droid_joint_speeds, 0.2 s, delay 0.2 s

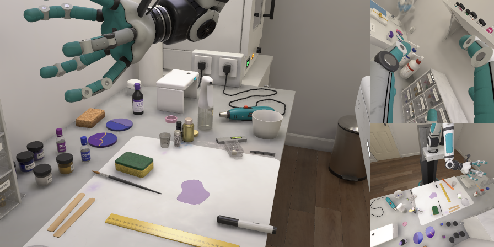R joints 1 21 127 114 71 -53, 599 211 453, 51 86 -7, 85 -52 -14, 121, tips 0 -62 153, 69 -22 151, 42 58 152, -43 59 151, -67 -22 152. Torso joints 770. Camera 266 642 576, 29 -86 -42, -94 -33 2

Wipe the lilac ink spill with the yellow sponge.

[0.00, 0.00, 0.00, 0.00, 0.00, 0.00, 0.50, 0.000, 0.027, -0.015, -0.021, 0.007, -0.005, -0.034, -0.048, -0.009, 0.017, -0.022, -0.005, 0.044, 0.013, -0.009, 0.000]
